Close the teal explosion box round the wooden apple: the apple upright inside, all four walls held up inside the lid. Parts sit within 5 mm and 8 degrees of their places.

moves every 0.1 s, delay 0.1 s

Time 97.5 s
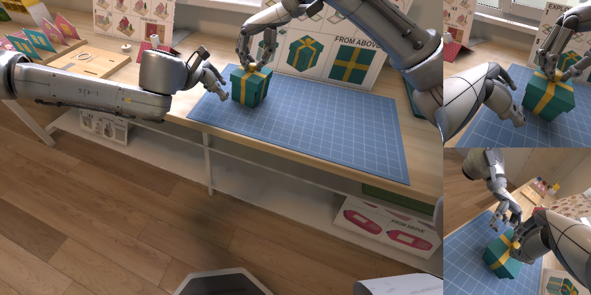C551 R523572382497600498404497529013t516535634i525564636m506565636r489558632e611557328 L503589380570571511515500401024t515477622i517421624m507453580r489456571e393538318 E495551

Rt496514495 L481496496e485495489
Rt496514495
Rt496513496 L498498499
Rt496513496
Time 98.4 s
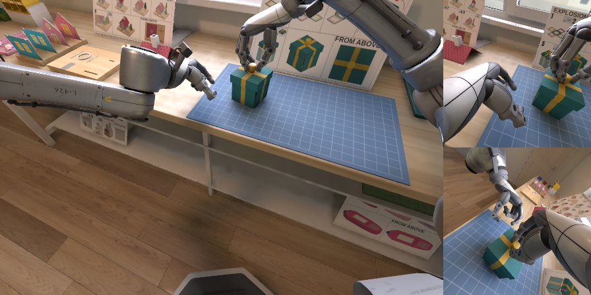C551 R523572382497600498404498529014t516535634i525564636m506565636r489558632e611557328 L497587379570571511515500401024t515477622i517421624m507453580r489456571e386535313 E495551

R500502499t496514496
R499501499t496514496
R499502499t496514496
Rt496514496
R500503499t497508498i500496499m500496499
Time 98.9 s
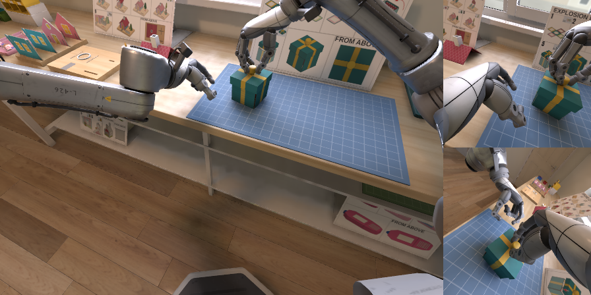C551 R523573383497600498404498529013t516535634i525564635m506565635r489558632e611558328 L497587379570571511515500401024t515477622i517421624m507453580r489456571e386535313 E495551

Rt500501500i500499500m500499500
R500499499t500499500i500501500m500501500r500501500
Rm500501500
Rt500499500i500501500m500501500r500502500
Ri500502500m500501500r500502500
Rt499496500i500505500m500505500r500505500
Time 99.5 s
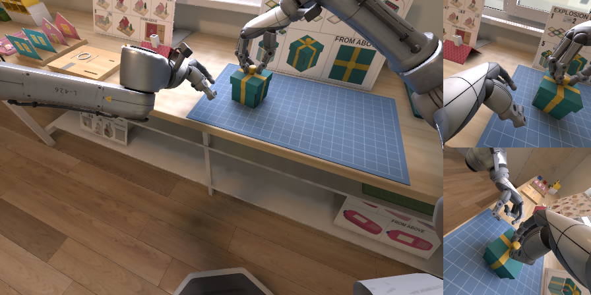C551 R523573382497600498404498529017t516533634i525565636m506567636r489560632e611558327 L497587379570571510515500401024t515477622i517421624m507453580r489456571e386535313 E495551

Rt499492499i499510499m500510499r500509500
Rt500497500i500505500m500504500
R500495499i500501500r500508500 L498494499
R500489499t500499500i500501500m501501500r500508500 L495486498
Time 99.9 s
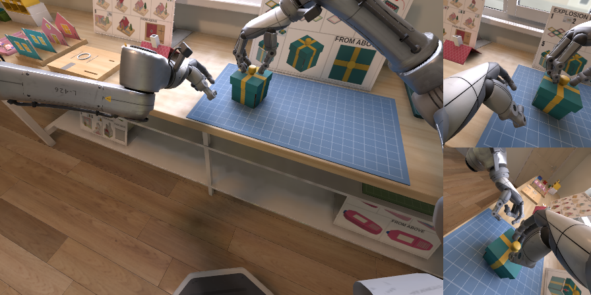C551 R523573382497600498404498529030t515527634i525573635m506574635r489567632e611558327 L497587379570571511515500401024t515477622i517421624m507453580r489456571e386535313 E495551

R499478499t499494500i500505500m501505500r500510500 L492481497
R499467499t498491500i500510500m500509500r500511500 L491480497
R499458499t499493500m500507500 L492480498
R500453499 L493480498
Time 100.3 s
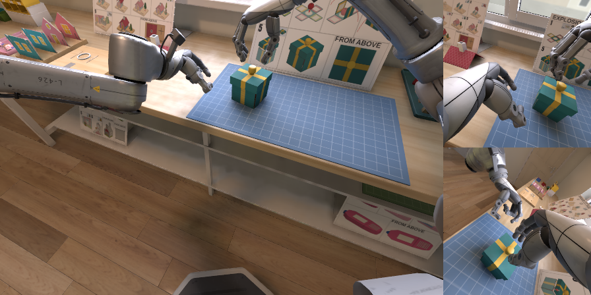C551 R523563383497600498404498529041t514522634i525579635m507579636r489580632e610554329 L494580378570571511515500401024t515477622i517421624m507453580r489456571e384530310 E495551

R500457499t500499500i500501500 L493480498e498481493
R500465499 L492481498500499500500
R500478498 L494486498
hold
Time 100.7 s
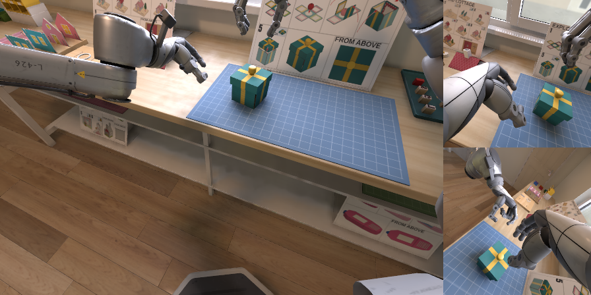C551 R523549383497600498404498529046t513520634i525582635m507582635r489582632e607544331 L491573378570570511515500401024t515477622i517421624m507453580r489456571e382523307 E495551

hold
hold
hold
hold
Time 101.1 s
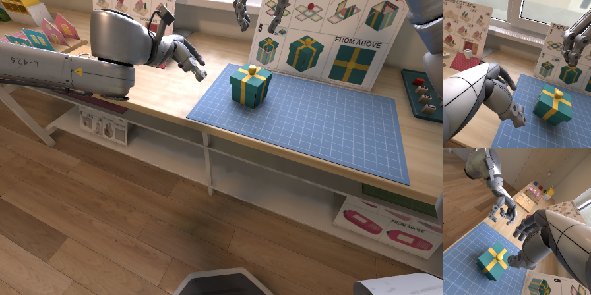C551 R523547382497600498404498529046t513520634i525582635m507582635r489582632e606543331 L490572378570571511516500401024t515477622i517421624m507453580r489456571e382522306 E495551

R500499499
hold
hold
hold
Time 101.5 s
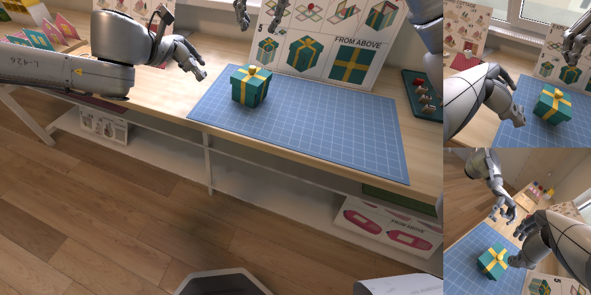C551 R523547382497600498404498529046t513520634i525582635m507582635r489582632e606543331 L490572378570571511516500401024t515477622i517421624m507453580r489456571e382522306 E495551

hold
hold
hold
hold
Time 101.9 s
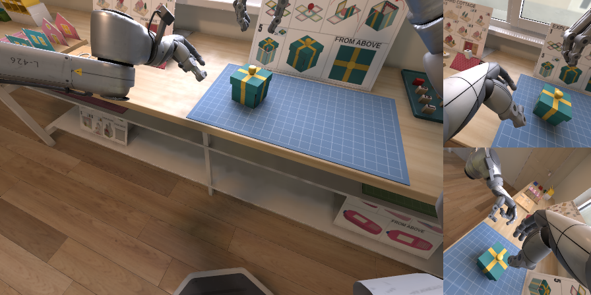C551 R523547382497600498404498529046t513520634i525582635m507582635r489582632e606543331 L490572378570571511516500401024t515477622i517421624m507453580r489456571e382522306 E495551

done
